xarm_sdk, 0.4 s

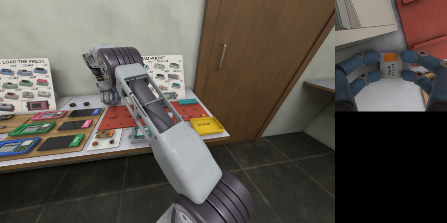R 1017 -21 15, -13 -11 -98, -68 74 0, 30, tips 18 -23 131, 18 23 130, -18 24 132, -18 -24 132. Base. Head -41 34. Camera 313 132 368, 63 -54 -56, -66 -76 0
arm.set_servo_cartesian([1017.2, -21.3, 14.9, 179.7, -10.1, -137.4])
arm.set_gripper_position(200)
arm.move_thumb(18.4, -23.2, 130.7)
arm.move_index(18.4, 22.5, 130.2)
arm.move_middle(-18.4, 24.2, 131.7)
arm.move_ring(-18.4, -24.5, 131.5)
base.move(0.0, 0.0, 0.0)
head.move(-40.9, 33.9)

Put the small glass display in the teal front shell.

arm.set_servo_cartesian([1016.7, -21.0, 19.7, 179.7, -10.1, -137.4])
arm.set_gripper_position(201)
arm.move_thumb(18.4, -23.0, 130.3)
arm.move_index(18.4, 22.8, 130.3)
arm.move_middle(-18.4, 19.2, 129.7)
arm.move_ring(-18.4, -19.1, 129.6)
